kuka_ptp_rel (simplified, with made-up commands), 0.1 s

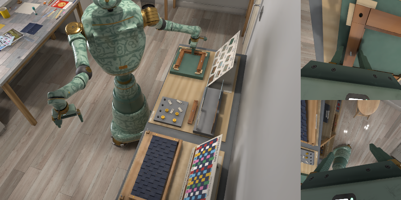R joints 75 -4 39 55 67 158 79, 575 -360 403, 0 1 -100, 0 -100 -1, 110. L joints -43 17 67 77 76 -92 11, -100 628 64, 0 0 -100, 83 -56 0, 44. Torso joints 490. Base. Camera 1413 -76 1510, -61 12 -79, 26 96 -6

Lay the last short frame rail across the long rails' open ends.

L: PTP_REL {A1 -0.96, A2 -0.15, A3 0.36, A4 1.68, A5 1.11, A6 -1.25, A7 1.26}
